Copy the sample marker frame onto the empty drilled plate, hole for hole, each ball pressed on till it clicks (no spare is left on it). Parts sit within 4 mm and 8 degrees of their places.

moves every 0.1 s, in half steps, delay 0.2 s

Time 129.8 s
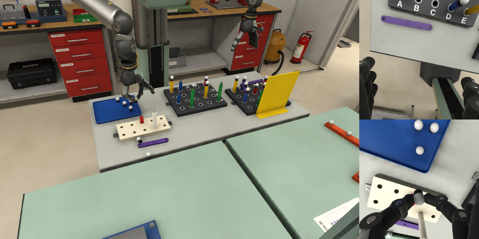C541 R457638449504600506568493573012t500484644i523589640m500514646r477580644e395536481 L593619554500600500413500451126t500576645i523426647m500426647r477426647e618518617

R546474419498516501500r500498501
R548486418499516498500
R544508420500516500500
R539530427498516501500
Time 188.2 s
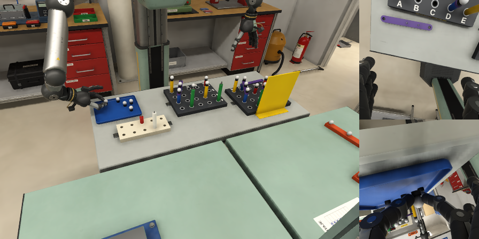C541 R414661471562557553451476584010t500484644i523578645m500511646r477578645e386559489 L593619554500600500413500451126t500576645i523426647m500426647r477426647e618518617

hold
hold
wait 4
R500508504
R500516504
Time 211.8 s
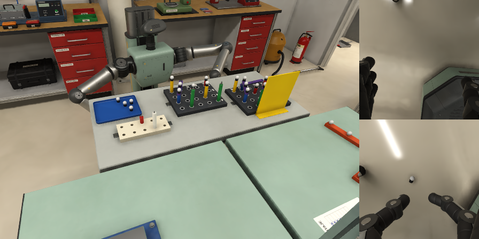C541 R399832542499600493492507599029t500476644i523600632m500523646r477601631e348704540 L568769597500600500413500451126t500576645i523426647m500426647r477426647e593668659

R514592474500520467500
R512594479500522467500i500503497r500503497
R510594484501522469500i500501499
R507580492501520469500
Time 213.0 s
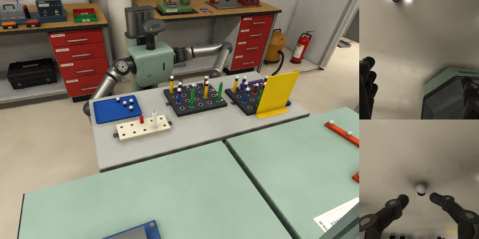C541 R405874531547587485532499595032t500475645i523603629m500524647r477601631e360736549 L568769597500600500413500451126t500576645i523426647m500426647r477426647e593668659

hold
hold
R499500498
hold
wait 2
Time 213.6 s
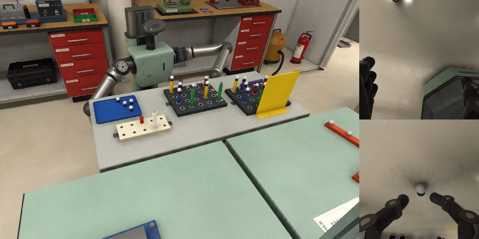C541 R405874531547587485532499595032t500475645i523603629m500524647r477601631e360736549 L568769597500600500413500451126t500576645i523426647m500426647r477426647e593668659

R507506506500504500500
R510514508500508500500
R508518507500508500500
R503518501
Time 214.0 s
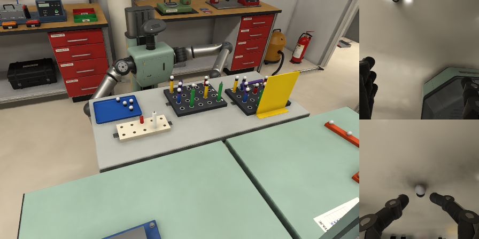C541 R406875532547587484534499594032t500475645i523603629m500524647r477601631e360737550 L568769597500600500413500451126t500576645i523426647m500426647r477426647e593668659

R500516500
R500510500
hold
hold
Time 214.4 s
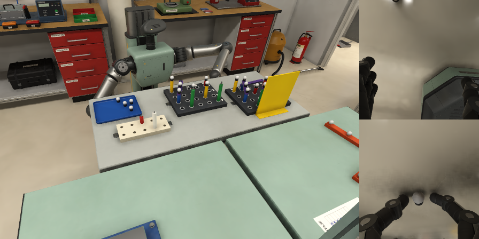C541 R406879532547587483537499593031t500475644i523603629m500524647r477601631e362741552 L568769597500600500413500451126t500576645i523426647m500426647r477426647e593668659

R499502503498500501500t500500501m500498500r500502498
R497502503495500503500t500503501m500495500
hold
Rt500505500m500495500
R496502500t500505500m500495500
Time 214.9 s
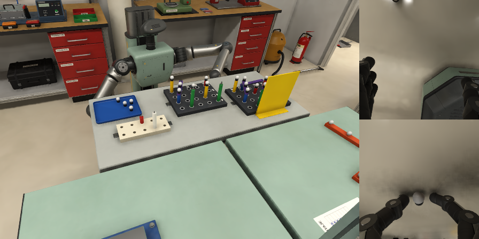C541 R406879533546587481537501593030t500476645i523603629m500523646r477600631e362741552 L568769597500600500413500451126t500576645i523426647m500426647r477426647e593668659

Rt500505500m500495500
Rt500505500m500494500
R495502498t500505500
Rt500505500m500494500
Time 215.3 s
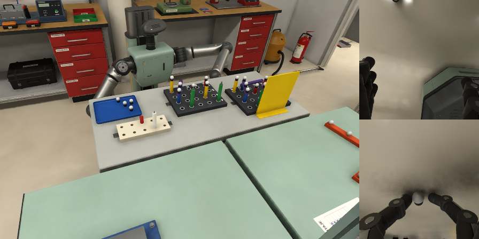C541 R407879533546587481537501593023t500481645i523603629m500522647r477600632e362741552 L568769597500600500413500451126t500576645i523426647m500426647r477426647e593668659

Rt500505500m500493499
Rt500505500m500493499
Rt500501500m500495499
Rt500506497i500498502m500486495r500501499
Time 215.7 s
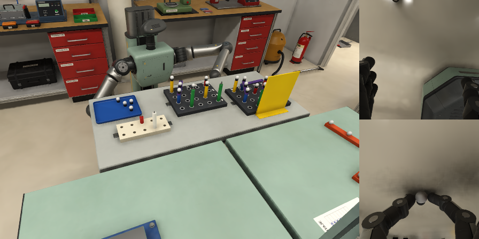C541 R406879533546587481537501593017t500486645i523603629m500521648r477600632e362741552 L568769597500600500413500451126t500576645i523426647m500426647r477426647e593668659

Rt500513494i500494505m500476490r500498501
R497500499t500518491m500469485r500495504
R499492503i500494505r500494505
R502482504499498503500t500515493i500494505m500475489r500495504
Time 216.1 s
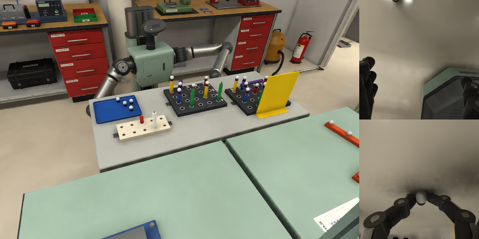C541 R406879533546587481537501593014t500488645i523601630m500519647r477599633e362741552 L568769597500600500413500451126t500576645i523426647m500426647r477426647e593668659

R501478502500496509500t500510496i500494505m500483494r500496503
R498480501499492518500t500508497i500493505m500486496e497468470
R492482502501488526500m500486495e504466465
R490482502502486532500t500509496m500484494
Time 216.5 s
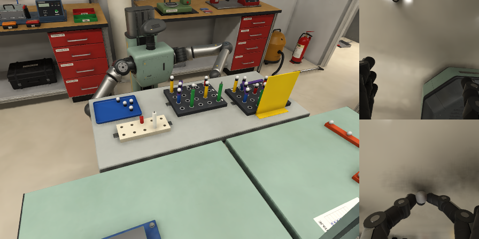C541 R406876533542589481535503594013t500488645i523593637m500518647r477591639e360736548 L568769597500600500413500451126t500576645i523426647m500426647r477426647e593668659

R487484501503486536500i500496502
R488488503503486536500t500511495i500496502m500481492
R487492506503486534500t500513494i500495503m500478491
R487498506503486534500t500514493i500495503m500476489
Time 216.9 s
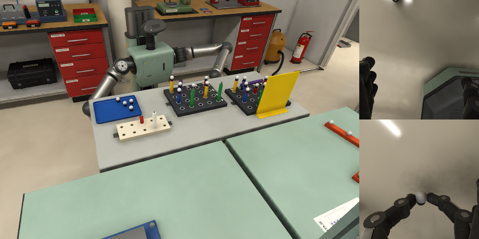C541 R403873534524596485525509597013t500488645i523589640m500518647r477590640e361731543 L568769597500600500413500451126t500576645i523426647m500426647r477426647e593668659

R486500504503486536500t500513494i500495502m500478491r500499501
R486500504503486536500t500514493i500497501m500476489
R485500505502486537500t500516492i500498501m500473488
R485502507502486537500t500517491i500497501m500471486
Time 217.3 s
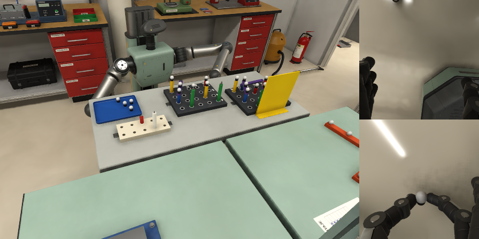C541 R400872535500599489511511599013t500488644i523582643m500518647r477589640e367730539 L568769597500600500413500451126t500576645i523426647m500426647r477426647e593668659

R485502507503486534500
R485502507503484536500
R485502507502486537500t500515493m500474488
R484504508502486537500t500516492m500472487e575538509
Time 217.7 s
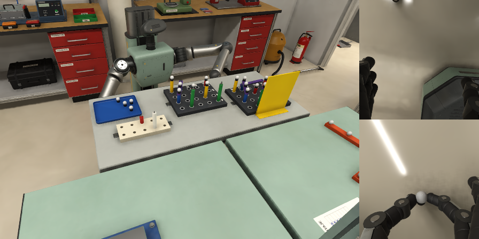C541 R396872536475596489496511599012t500488644i523579645m500518647r477588641e378735537 L568769597500600500413500451126t500576645i523426647m500426647r477426647e593668659

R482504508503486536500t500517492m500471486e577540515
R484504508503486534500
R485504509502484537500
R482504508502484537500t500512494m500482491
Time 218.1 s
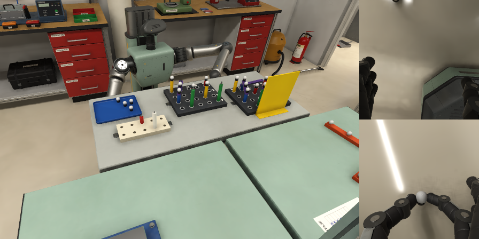C541 R391872537452587486483506598000t500492642i523578645m500510644r477588641e393742538 L568769597500600500413500451126t500576645i523426647m500426647r477426647e593668659

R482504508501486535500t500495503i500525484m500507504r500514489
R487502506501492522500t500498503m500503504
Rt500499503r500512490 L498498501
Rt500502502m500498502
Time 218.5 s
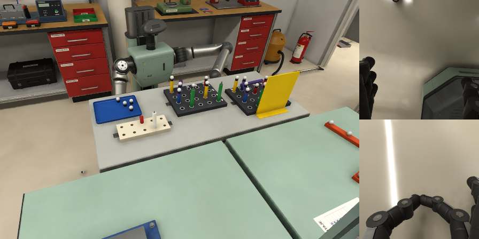C541 R387873538432570480470498595000t500493643i523589639m500508644r477594637e410754549 L568769597500600500413500451126t500576645i523426647m500426647r477426647e593668659

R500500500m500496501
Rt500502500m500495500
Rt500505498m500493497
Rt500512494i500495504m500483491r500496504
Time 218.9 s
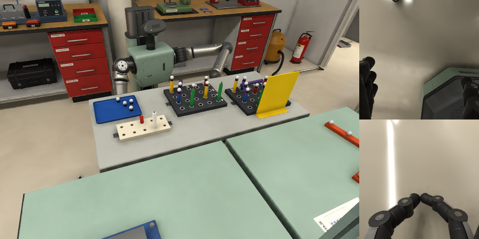C541 R387873538431569480470497595000t500493645i523602629m500509647r477602630e410754549 L568769597500600500413500451126t500576645i523426647m500426647r477426647e593668659

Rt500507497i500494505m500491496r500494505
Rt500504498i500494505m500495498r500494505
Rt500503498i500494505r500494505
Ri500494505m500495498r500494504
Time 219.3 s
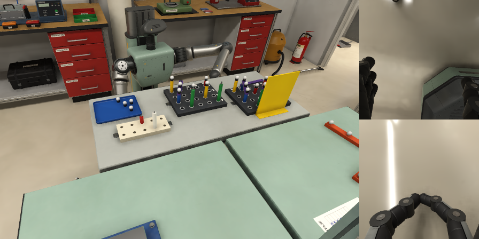C541 R386873538431569480470497595000t500494645i523599632m500507646r477600632e410754549 L568769597500600500413500451126t500576645i523426647m500426647r477426647e593668659

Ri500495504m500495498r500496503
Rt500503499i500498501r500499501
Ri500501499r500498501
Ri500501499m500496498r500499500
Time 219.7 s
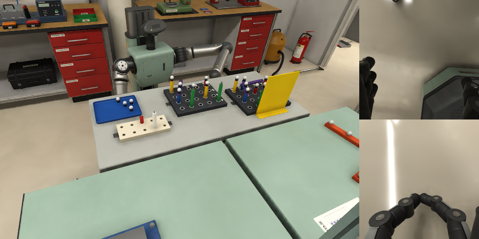C541 R387873538431569480470497595000t500494645i523593637m500507647r477592637e410754549 L568769597500600500413500451126t500576645i523426647m500426647r477426647e593668659

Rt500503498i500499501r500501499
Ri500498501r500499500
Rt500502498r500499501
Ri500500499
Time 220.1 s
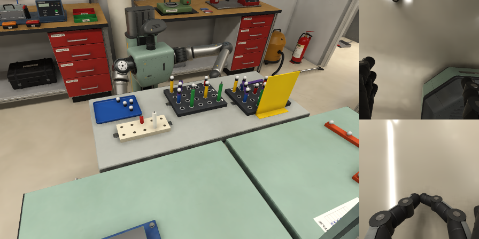C541 R386873538431569480470497595000t500493645i523593637m500508647r477592638e410754549 L568769597500600500413500451126t500576645i523426647m500426647r477426647e593668659

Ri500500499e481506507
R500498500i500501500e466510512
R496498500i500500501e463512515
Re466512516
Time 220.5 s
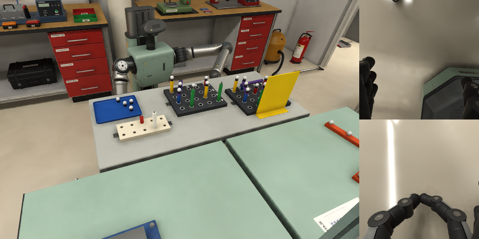C541 R387873538431570480470497595000t500493644i523591638m500507646r477591638e408754550 L568769597500600500413500451126t500576645i523426647m500426647r477426647e593668659

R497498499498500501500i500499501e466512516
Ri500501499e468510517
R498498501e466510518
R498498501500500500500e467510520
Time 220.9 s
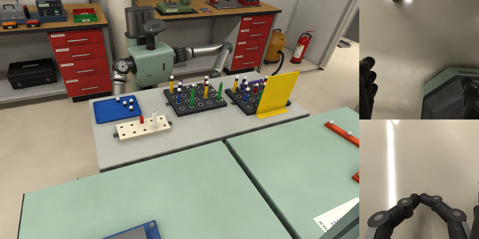C541 R387873538431569480470497595000t500493644i523591638m500507646r477591638e401756553 L568769597500600500413500451126t500576645i523426647m500426647r477426647e593668659

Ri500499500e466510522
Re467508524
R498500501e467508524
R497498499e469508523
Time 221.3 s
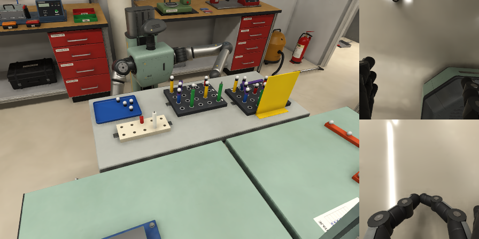C541 R387872538431569480470497595000t500493644i523592637m500507646r477591638e393758557 L568769597500600500413500451126t500576645i523426647m500426647r477426647e593668659

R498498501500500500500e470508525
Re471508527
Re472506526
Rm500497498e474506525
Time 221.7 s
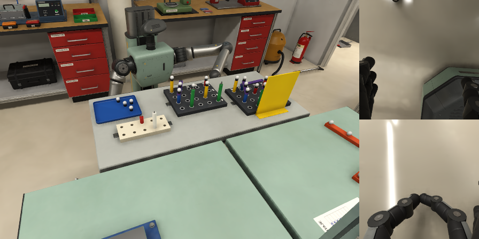C541 R387872538431570481470497595000t500493644i523591638m500507646r477591638e386760562 L568769597500600500413500451126t500576645i523426647m500426647r477426647e593668659

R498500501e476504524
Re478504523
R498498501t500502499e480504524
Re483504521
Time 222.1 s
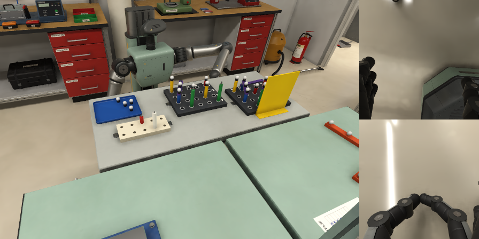C541 R387873538431570481470497595000t500493644i523591638m500507646r477591638e381761568 L568769597500600500413500451126t500576645i523426647m500426647r477426647e593668659

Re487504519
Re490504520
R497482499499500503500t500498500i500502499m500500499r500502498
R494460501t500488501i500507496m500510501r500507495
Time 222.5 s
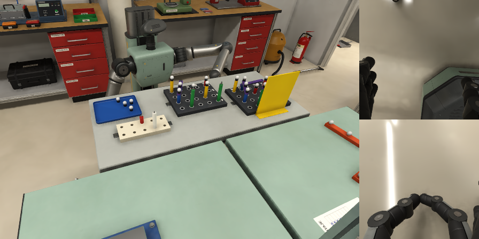C541 R387873538431570480470497595000t500493644i523591638m500508646r477591638e377762573 L568769597500600500413500451126t500576645i523426647m500426647r477426647e593668659

R490434498498500505500t500479501i500511492m500519501r500511492
R488416499496500506500t500480500i500509493m500519501r500510492
R484402499494500507500t500486500m500513500
R479400498497502508500m500505500
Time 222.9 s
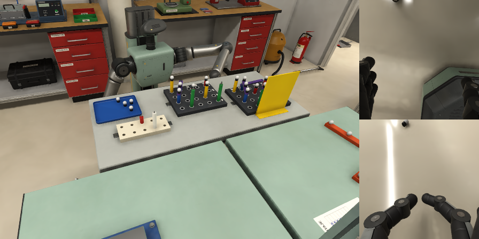C541 R385865538430568480470497595012t500485645i523597634m500515646r477597634e370760576 L568769597500600500413500451126t500576645i523426647m500426647r477426647e593668659

R463404497497502508500t500497500
R444412493497500508500t500499500i500501499e438464522
R432418492495500509500e436456519
R430422493495502509500e441456521
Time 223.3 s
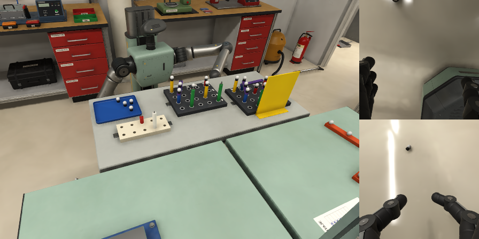C541 R380843538426564479471498596038t500472645i523602630m500527647r477602629e358755583 L568769597500600500413500451126t500576645i523426647m500426647r477426647e593668659

R429420493497502508500t500501500m500499500
R432420492497500508500
R435422493495500509500
R439432493495502509500e457450511
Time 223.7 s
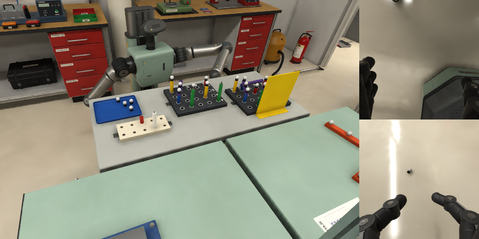C541 R365826536423560478472499596038t500471645i523603629m500527647r477602629e344745588 L568769597500600500413500451126t500576645i523426647m500426647r477426647e593668659

R451444494497502508500e466456507
R463458497499500507500
R479474498
hold
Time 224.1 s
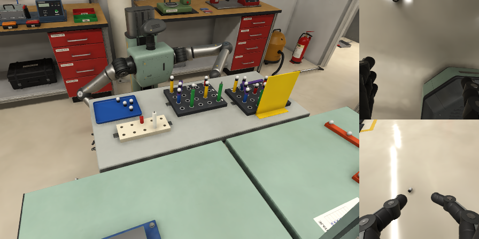C541 R352811534420555477472500596036t500472645i523603629m500526647r477602629e334735591 L568769597500600500413500451126t500576645i523426647m500426647r477426647e593668659

hold
hold
hold
R498498501 B499496500
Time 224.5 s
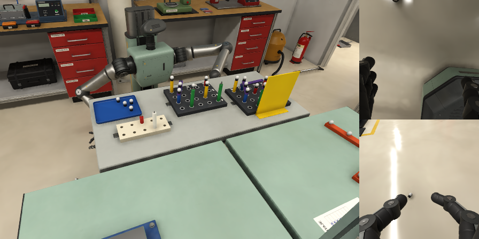C541 R350808534419553476472500596036t500472645i523603629m500526647r477602629e333732592 L568769597500600500413500451126t500576645i523426647m500426647r477426647e593668659

B498487500
B496475500
B495463500
B493453500
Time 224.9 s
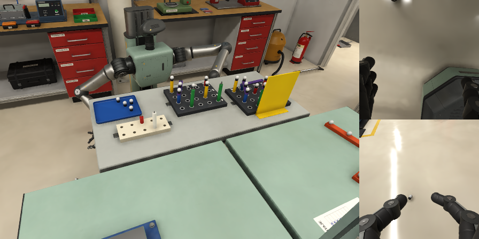C541 R346807533419553476472500596036t500472645i523603629m500526647r477602629e331732591 L565770596500600500413500451126t500576645i523426647m500426647r477426647e591668658

B492446500
B491441500
B490438500
B490435500
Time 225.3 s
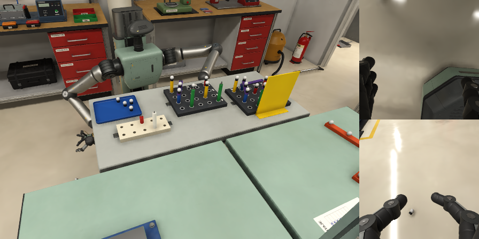C541 R326808525419553476472500596036t500472645i523603629m500526647r477602629e312732584 L545769588500600500413500451126t500576645i523426647m500426647r477426647e573668651

B491437500
B491441500
B492448500
B494458500
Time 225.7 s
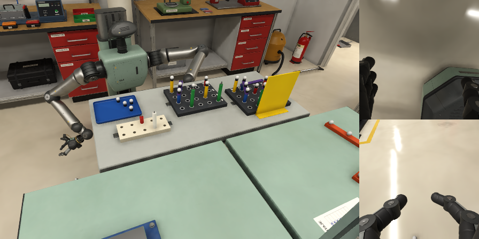C541 R300808515419553476472500596036t500472645i523603629m500526647r477602629e286732574 L519769578500600500413500451126t500576645i523426647m500426647r477426647e547668641

R503496501498500501500 B495466500
B496477500
B498489500
hold
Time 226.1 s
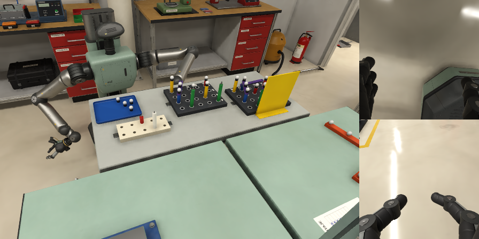C541 R284808508419553476472500596036t500472645i523603629m500526647r477602629e268732567 L502769571501600500413501451126t500576645i523426647m500426647r477426647e528668634

R501496502
hold
hold
hold
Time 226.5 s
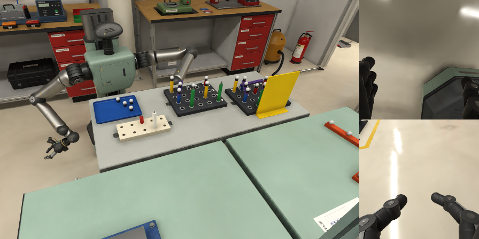C541 R282808508419553476472500596036t500472645i523603629m500526647r477602629e265732566 L501770571500600500413500451126t500576645i523426647m500426647r477426647e526668633

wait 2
R500500500
R506508499498500496500
R513518499496500491500
R521530497494498487500
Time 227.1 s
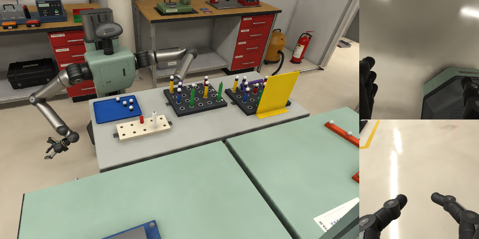C541 R282808508419553476472500596036t500472645i523603629m500526647r477602629e265732566 L501769571500600500413500451126t500576645i523426647m500426647r477426647e526668633

R528542494492498484500
R536552492490500478500
R544560495487500473500
R548566495488498468500
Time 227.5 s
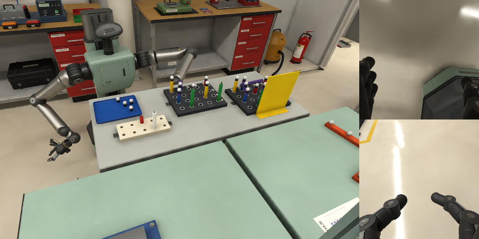C541 R288816507425560473472508596036t500472645i523603629m500526647r477602629e267734563 L501769571500600500413500451126t500576645i523426647m500426647r477426647e526668633

R555572494488500464500
R557574495487502462500
R561576498486502460500
R559574499487504458500
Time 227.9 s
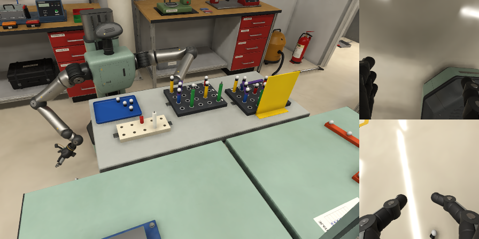C541 R297830506438572468475521594036t500472645i523603629m500526647r477602629e269735559 L501769571500600500413500451126t500576645i523426647m500426647r477426647e526668633

R557572500490504454500
R556568503492504453500e511502475
R552562502492506453500e511496466
R541556503494508454500e512492464
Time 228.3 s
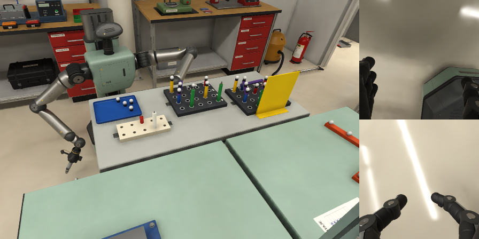C541 R311846505462584462487536592036t500472645i523603629m500526647r477602629e272736551 L501769571500600500413500451126t500576645i523426647m500426647r477426647e526668633

R533548505499506454500e510488465
R526540503501506455500e508486465
R517534503502506457500e509486467
R509526505505506458500e507484468
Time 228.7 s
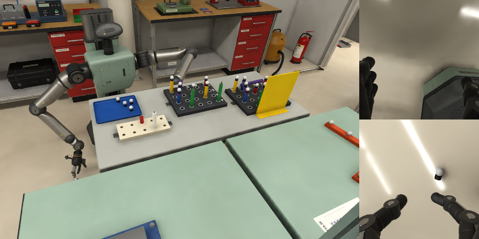C541 R321859506489591459506541591036t500472645i523603629m500526647r477602629e275735544 L501769571500600500413500451126t500576645i523426647m500426647r477426647e526668633

R502516504508506461500e506482471
R493510503510506465500e504482471
R488504503512504468500e505482473
R482498504513502472500e502482477
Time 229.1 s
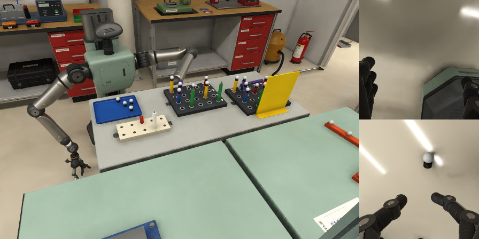C541 R324866507515592463523533591036t500472645i523603629m500526647r477602629e276731537 L501769571500600500413500451126t500576645i523426647m500426647r477426647e526668633

R478494506515502475500e502482481
R477492508514502478500e503484483
R476488505513502481500e502486486
R476488505513500485500e500486487
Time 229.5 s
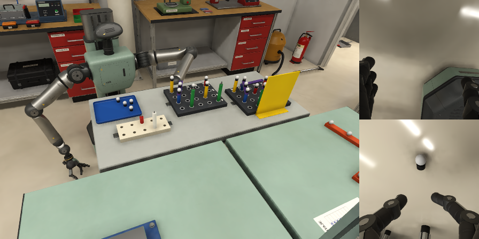C541 R320866508535589472532516593036t500472645i523603629m500526647r477602629e277727531 L501769571500600500413500451126t500576645i523426647m500426647r477426647e526668633

R478488506512500488500e499488489
R481488507511500490500e500490491
R485490505508500494500e501492493
R490492502505500496500
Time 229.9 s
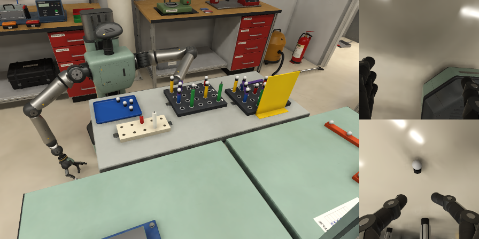C541 R315863510544587480534504594036t500472645i523603629m500526647r477602629e277724528 L501769571500600500413500451126t500576645i523426647m500426647r477426647e526668633

hold
R498498501
hold
hold
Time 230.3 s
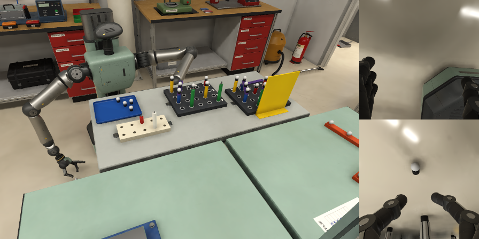C541 R313862510547587483535500594036t500472645i523603629m500526647r477602629e277723528 L501769571500600500413500451126t500576645i523426647m500426647r477426647e526668633

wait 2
R494520501500504500500t500502500m500497500
R488542499502506499500m500496499
R491552500t500509498i500497503m500487497r500496503
R497550499t500502500i500499500m500498500r500501500
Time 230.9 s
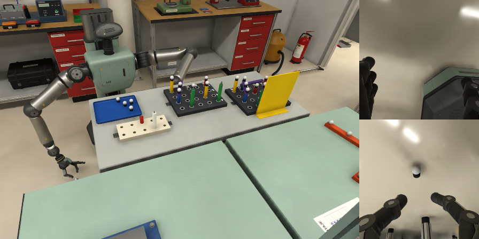C541 R312867510547587483537499593033t500473645i523603629m500524647r477602629e279728529 L501769571500600500413500451126t500576645i523426647m500426647r477426647e526668633

R501542502t500506498i500498501m500492498r500499501
R499530503t500499501i500501499m500504502r500502498
R498516501i500504496m500504501
R500510500i500504496r500501499
